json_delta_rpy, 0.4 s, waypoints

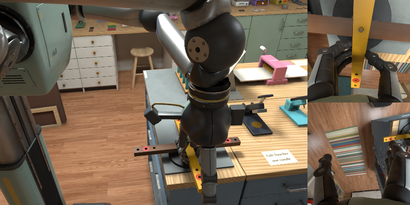R 483 -382 1204, 0 -1 -100, 0 100 -1, 126, tips 0 -75 145, 23 74 147, 0 74 147, -23 74 147. L 532 -69 926, -4 0 -100, 99 12 -4, 23, tips 0 21 144, 23 -20 146, 0 -20 146, -23 -21 146. Base. Camera 401 -687 1544, 0 84 -54, 100 -1 -2

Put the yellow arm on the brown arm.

{"right": {"position": {"x": 0.4, "y": 0.0, "z": -0.2}, "index": {"index_x": 0.0, "index_y": -0.1, "index_z": 0.0}}, "left": {"position": {"x": -0.6, "y": 0.2, "z": -1.7}, "rotation": {"roll": 0.1, "pitch": 0.0, "yaw": 0.0}, "grip": 0.08, "thumb": {"thumb_x": 0.0, "thumb_y": 1.0, "thumb_z": 0.0}, "index": {"index_x": 0.0, "index_y": 0.0, "index_z": 1.0}, "middle": {"middle_x": 0.0, "middle_y": 0.0, "middle_z": 1.0}, "ring": {"ring_x": 0.0, "ring_y": 0.0, "ring_z": 1.0}}, "base": {"forward": 0.1, "left": 0.0, "turn_left": 0.0}}
